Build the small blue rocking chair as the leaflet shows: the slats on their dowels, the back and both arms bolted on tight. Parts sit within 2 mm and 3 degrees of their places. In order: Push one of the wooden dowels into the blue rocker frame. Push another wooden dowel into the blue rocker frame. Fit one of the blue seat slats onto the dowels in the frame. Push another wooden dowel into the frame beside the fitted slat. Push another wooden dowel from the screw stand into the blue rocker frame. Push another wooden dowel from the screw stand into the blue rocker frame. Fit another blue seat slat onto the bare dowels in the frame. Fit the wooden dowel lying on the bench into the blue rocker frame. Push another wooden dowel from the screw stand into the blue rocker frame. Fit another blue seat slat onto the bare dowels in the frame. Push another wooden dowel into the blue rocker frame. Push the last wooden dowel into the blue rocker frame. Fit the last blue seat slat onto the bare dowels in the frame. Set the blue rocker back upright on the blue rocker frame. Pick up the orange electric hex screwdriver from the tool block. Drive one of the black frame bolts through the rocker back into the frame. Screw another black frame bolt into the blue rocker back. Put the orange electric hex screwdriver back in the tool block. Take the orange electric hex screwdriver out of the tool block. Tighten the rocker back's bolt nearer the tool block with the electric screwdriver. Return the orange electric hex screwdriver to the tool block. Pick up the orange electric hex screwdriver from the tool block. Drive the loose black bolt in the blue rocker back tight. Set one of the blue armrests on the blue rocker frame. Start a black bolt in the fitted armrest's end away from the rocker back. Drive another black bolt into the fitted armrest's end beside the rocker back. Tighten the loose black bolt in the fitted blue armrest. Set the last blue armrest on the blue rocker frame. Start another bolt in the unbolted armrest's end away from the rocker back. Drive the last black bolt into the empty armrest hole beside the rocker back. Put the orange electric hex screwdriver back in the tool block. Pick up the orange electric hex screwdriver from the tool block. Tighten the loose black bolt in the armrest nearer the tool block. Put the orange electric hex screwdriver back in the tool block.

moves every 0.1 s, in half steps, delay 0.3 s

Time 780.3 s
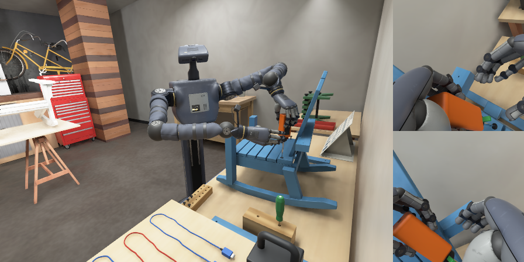C518 R582572454582524552553500415064t515507624i521586626m504586626r488586621l474582611e450562461 L594565462499600500459500591035t502479623i522432625m505426626r488422622l472431609e626508555

Lt516470492i498509498
L499500501500502500500e499494501
L499500501500512500500t517469492r501507498
L499500501501518499500
L500500503501520499500
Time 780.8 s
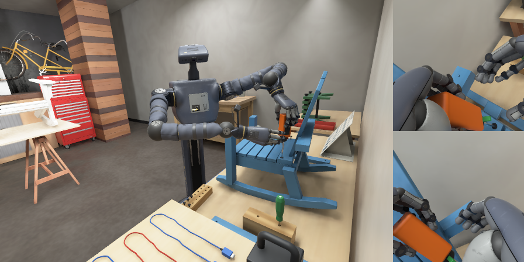C518 R582572454582524552553500415064t515507624i521586626m504586626r488586621l474582611e450562461 L594565462498600500460499592036t504479623i522431625m505426625r486423622l472431609e626508556

L500500503500520500500
L500500503501520501500t512470491i499513497r500505499
L500500500500516500500
hold
Lt506470491i499515496r501504500
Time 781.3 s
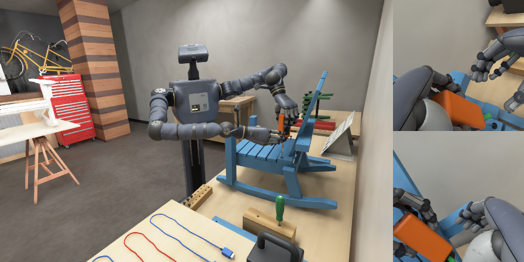C518 R582572454582524552553500415064t515507624i521586626m504586626r488586621l474582611e450562461 L594565463499600500478499598037t512479624i522429625m505426625r486425621l472431609e627511559

hold
hold
R496508513497502503500 Lt505470491i498516496r501505499
R490518524494502508500
R486522528494502511500 Lt504469490
R487520527493502510500 L499500501500500500500
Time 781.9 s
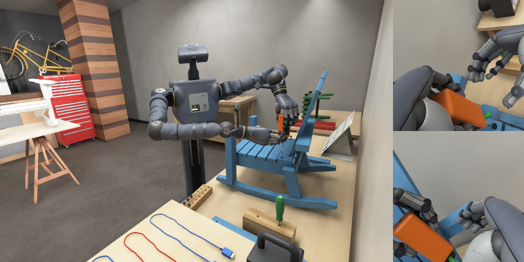C518 R582572455582524552553500415064t515507624i521586626m504586626r488586621l474582611e450565462 L594565463499600500483499599037t514479624i522428625m505426625r486427621l472431609e627511559

R489522528494504508500
R489522528494504508500
R487520530496502510500
R487520530494502511500
R489520528493502510500 Lt503469490r502506499
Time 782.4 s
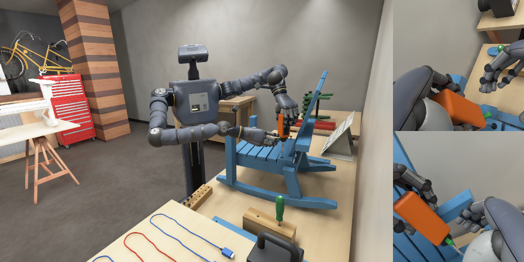C518 R579579462581534548551500414064t515507624i521586626m504586626r488586621l474582611e448575466 L594565463499600500484499599036t513478624i521428625m505426625r486427621l472431609e627511559

R492518525494502508500
R494512514
R497504506
hold
Lt502470490
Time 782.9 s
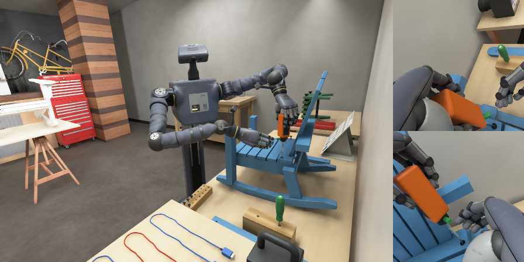C518 R576584469579543544549500413064t515507624i521586626m504586626r488586621l474582611e447579469 L594565463499600500484499599036t513478624i521428625m505426625r486427621l472431609e627511559

R503500500 L500500500
R511500503
R521500507
R523500506
R517500503
R513498501 Lt501469490
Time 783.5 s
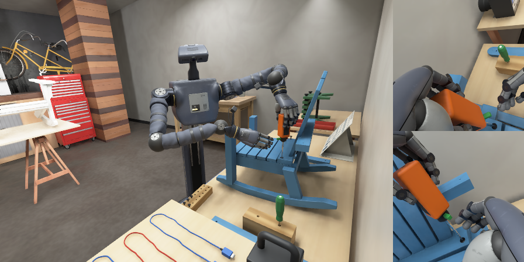C518 R577584469579543544549500413064t515507624i521586626m504586626r488586621l474582611e449579469 L594565463499600500483500599036t512479624i521428625m505426625r486426621l472431609e627511559

R513498501e513492496
R514500503e513492496
R511500503i501501500e510496499 Lr502507498
R493500499e492500500
R473498496
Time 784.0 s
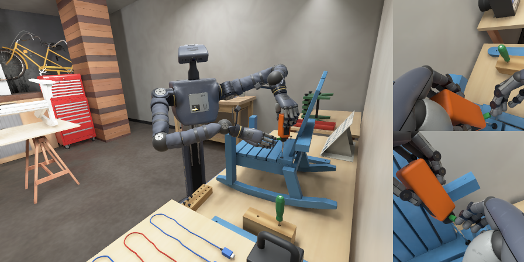C518 R581584470579543544549500413063t515507624i520585626m504586626r488586621l474582611e453579469 L594565463499600500483500599036t511478624i521428625m505426625r486426622l472431609e627511559

R462500496 Lt501470491i500516496
R460500497
R476500499
Lt501473493i499513497m500509498r502506499
R501500501 Lt500479495i499510498m500507498r501505499
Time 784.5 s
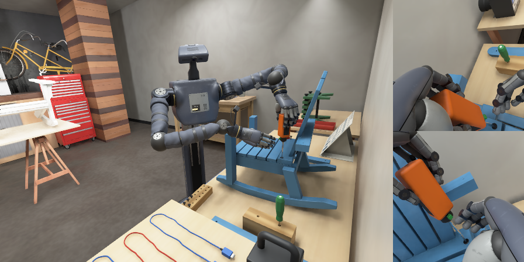C518 R577584469579543544549500413064t515507624i521586626m504586626r488586621l474582611e447579469 L594565463499600500483499599036t511479624i522428625m505426625r487426621l472431609e627511559

hold
R496498499 Lt501479495i499509498r501505499
R477488494 Lt501478494
R458478492497498500500 Lt502476494i499510497m499508498
R443478486490490504500 Lt502475493i499511497r502506499
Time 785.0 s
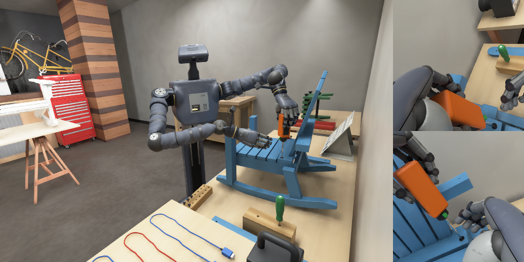C518 R575584469579543544549500413064t515507624i521586626m504586626r488586621l474582611e445579468 L594565463499600500483499599037t510480624i522429625m505427625r487426621l472431609e627511559

R439484485483480506500 Lt502473493i499512497
R439490482479474507500e439402465 L500494500t503472492m500509498
R443494483476472507500e446392469 L500488500i499513497
R448492482476472507500e455394477 L500480500
R448492485479474507500e463400486 L499472501t503466489i499516496m500510497r501507498
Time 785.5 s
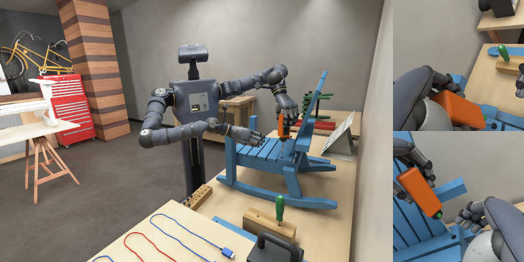C518 R562581467573549547557494418064t515507624i521586626m504586626r488586621l474582611e431565463 L594565463499600500483499599037t510479624i522429625m504427625r487426621l472431609e627511559

R446492483479474507500e467430496 L499468501t504463487i499518495m500512497r501508498
R448494485477474509500 L499466501t504462487
R449494486476472507500 L499476499t504463487
R448494487477472506500 L499488499t504465488i498517496m499511497
R445494487477472506500 Lt504467489i498516496r501507498
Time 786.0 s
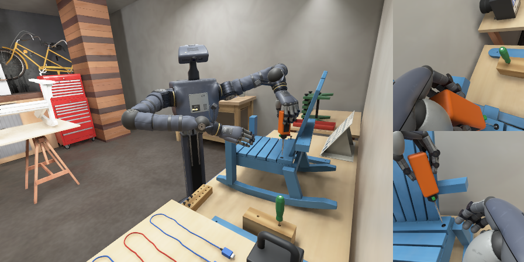C518 R547579462557564551575483436064t515507624i521586626m504586626r488586621l474582611e421546460 L594560463499600500483499599036t510479624i523429625m505427626r487426621l472431609e627509560

R445494487476472507500 Lt503469490i498515496m499510497
R446494486476472507500 Lt503471491i499514496
R446494486476472507500 Lm500509497r502506499
R446494486476472507500e480488506 Lt503472492i499513496
R446494486476472507500 Li499513497
